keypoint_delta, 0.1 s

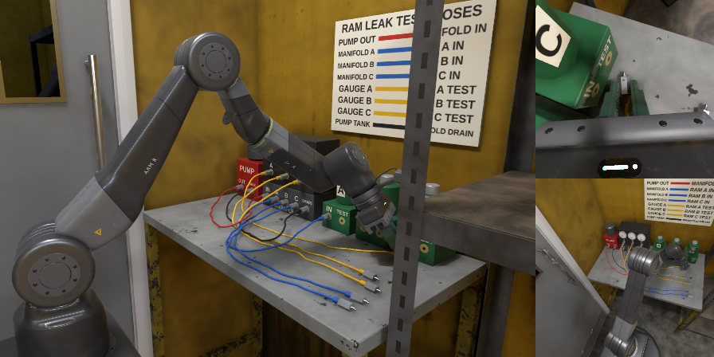R 292 346 800, 53 82 -22, -42 4 -91, 15. Base. Camera 376, 0 23 97, 100 0 0

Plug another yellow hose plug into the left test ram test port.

R476477498496500501513499525
